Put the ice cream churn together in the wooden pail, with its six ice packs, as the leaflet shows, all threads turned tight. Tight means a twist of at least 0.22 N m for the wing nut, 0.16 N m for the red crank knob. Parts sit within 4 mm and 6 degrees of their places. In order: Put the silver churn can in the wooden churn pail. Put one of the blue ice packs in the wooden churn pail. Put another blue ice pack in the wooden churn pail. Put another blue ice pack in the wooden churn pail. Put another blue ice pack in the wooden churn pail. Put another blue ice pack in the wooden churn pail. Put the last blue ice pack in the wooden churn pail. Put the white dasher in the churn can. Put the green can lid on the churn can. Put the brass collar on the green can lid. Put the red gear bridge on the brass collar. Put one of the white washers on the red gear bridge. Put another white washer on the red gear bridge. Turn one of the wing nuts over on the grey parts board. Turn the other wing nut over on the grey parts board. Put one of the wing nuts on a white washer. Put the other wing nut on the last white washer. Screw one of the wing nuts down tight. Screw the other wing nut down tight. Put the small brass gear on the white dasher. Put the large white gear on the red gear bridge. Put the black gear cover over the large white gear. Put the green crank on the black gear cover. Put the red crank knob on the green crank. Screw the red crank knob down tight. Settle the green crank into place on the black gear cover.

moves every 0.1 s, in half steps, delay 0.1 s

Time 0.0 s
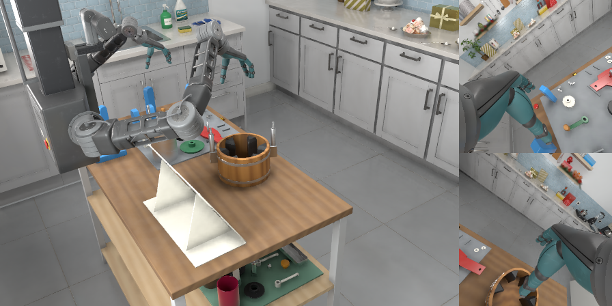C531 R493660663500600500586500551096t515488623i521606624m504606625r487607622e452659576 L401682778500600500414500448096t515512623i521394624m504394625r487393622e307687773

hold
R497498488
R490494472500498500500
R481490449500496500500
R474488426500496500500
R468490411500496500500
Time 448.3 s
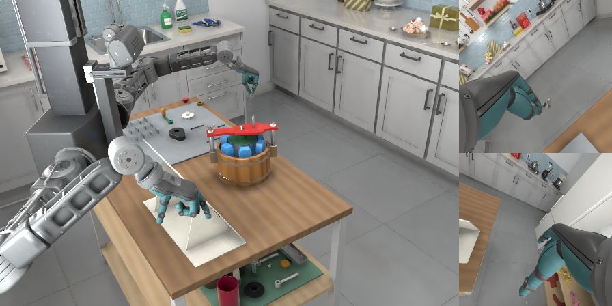C531 R458669466499600500600501509072t515488623i516605624m507544575r490540566e364666430 L510700724502600502405502469000t517462624i518448626m506455563r490457556e396668715

L523490456498538499500
L521490456498538499500
L520490455500538500500
L520490453500538500500
L520490453500538500500e531502493
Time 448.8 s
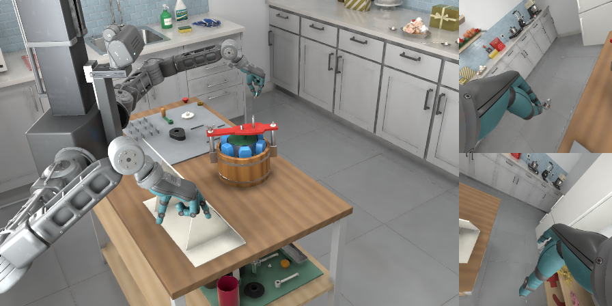C531 R458669466499600500600501509072t515488623i516605624m507544575r490540566e364666430 L516697711502600501400502509000t517462624i518448626m506455563r490457556e405670714

L520490453499538498500e533500492
L519490451499538498500e535504490
L518492449500536500500e540504488
L520490446500536500500
L518490447500538500500
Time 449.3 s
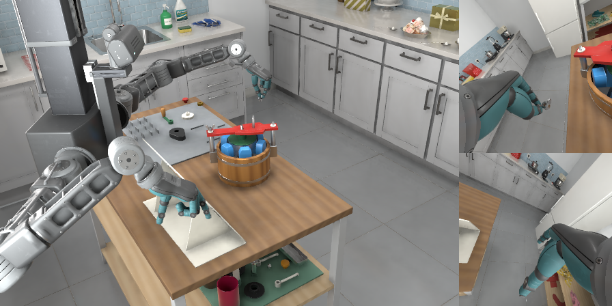C531 R458669466499600500600501509072t515488623i516605624m507544575r490540566e364665430 L522694697503600500410502543000t517462624i518448626m506455563r490457556e415671710

L517492445500538500500
L519492442498538501500
L518492441498538501500
L518490439500538500500
L516490435499538498500
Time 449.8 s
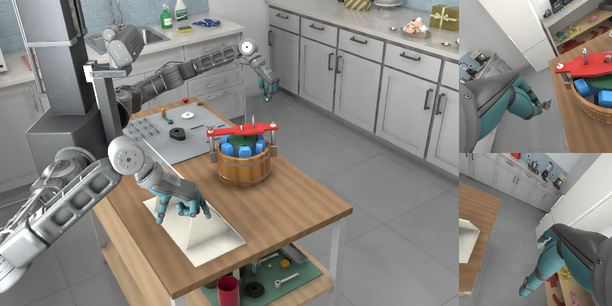C531 R458669466499600500600501509072t515488623i516605624m507544575r490540566e364665430 L527692681502600498431503573000t517462624i518448626m506455563r490457556e428672703

L516492433499536498500
L515494431500536500500
L515494429500538500500
L512494428500538500500e548488457
L510494426500538500500
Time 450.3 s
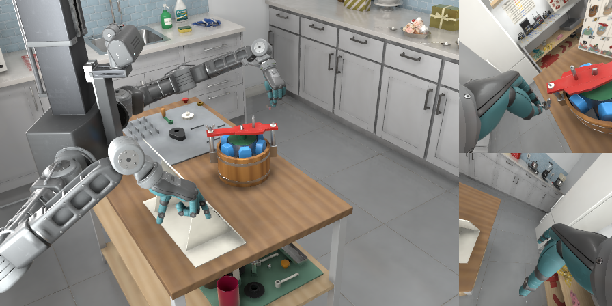C531 R458669466499600500600501509072t515488623i516605624m507544575r490540566e364665430 L531690664502600497458503591000t517462624i518448626m506455563r490457556e439672695

L506496429500536500500
L503502432500532500500
L498510451500522500500
L496516472500512500500
L497514488500506500500
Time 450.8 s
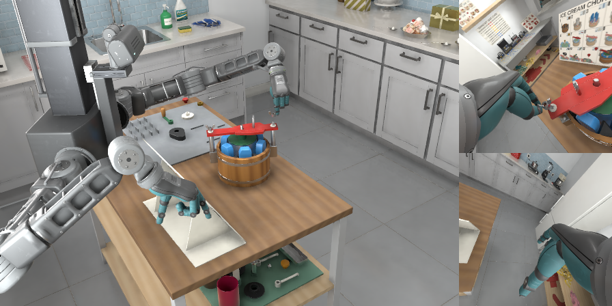C531 R459669466499600500600501509072t515488623i516605624m507544575r490540566e364666430 L532691646501600497488503599000t517462624i518448626m506455563r490457556e449671684

hold
hold
hold
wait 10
L501508502
L501514502
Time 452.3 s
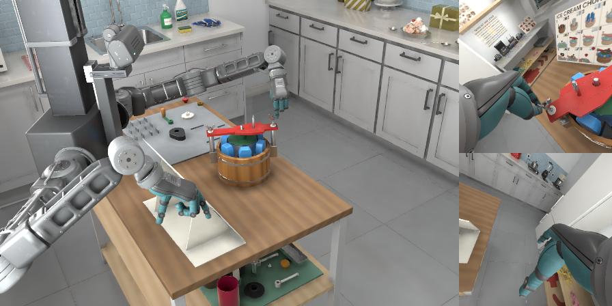C531 R458669466499600500600501509072t515488623i516605624m507544575r490540566e364666430 L532692645501600497490503599000t517462624i518448626m506455563r490457556e449672684

L501516502
L500514500499500498500
L500510500
hold
hold
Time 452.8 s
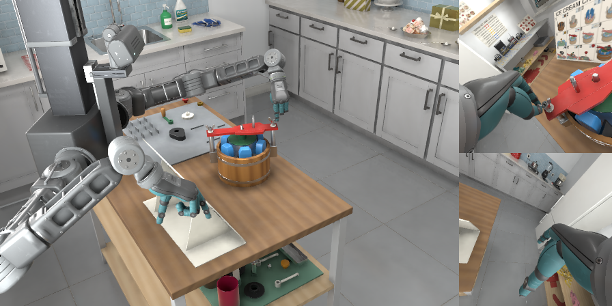C531 R458669466499600500600501509072t515488623i516605624m507544575r490540566e364666430 L532696645502600496490504599000t517462624i518448626m506455563r490457556e448673684

hold
hold
hold
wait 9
L500502500
L500506500
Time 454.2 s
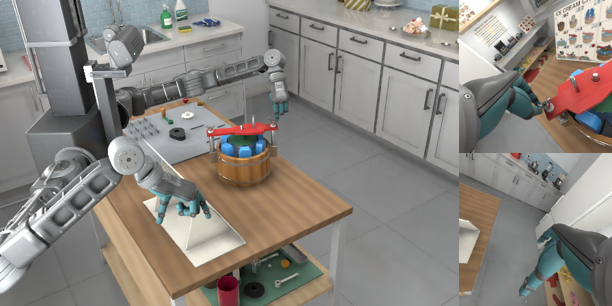C531 R458669466499600500600501509072t515488623i516605624m507544575r490540566e364666430 L532696645502600496490504599000t517462624i518448626m506455563r490457556e448673684

L500508500
L500506500
hold
hold
hold
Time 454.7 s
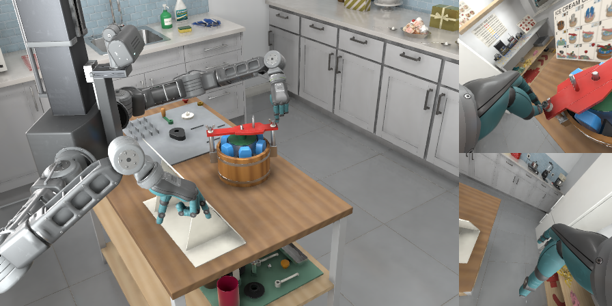C531 R458669466499600500600501509072t515488623i516605624m507544575r490540566e364666430 L532697645502600496490504599000t517462624i517447626m506455563r490457556e448674685

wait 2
Lt503486495i500512495
Lt502494498i500505498
Lt500501500i501500500
Lt500503500i501498500
Lt501505500i501496500
Lt500506500i499491500m500501504r500501503
Lt499504500i498492500m500500506r500503506
Lt498501500i497495500m500500506r500503507
Li499499500m500500506r500502506
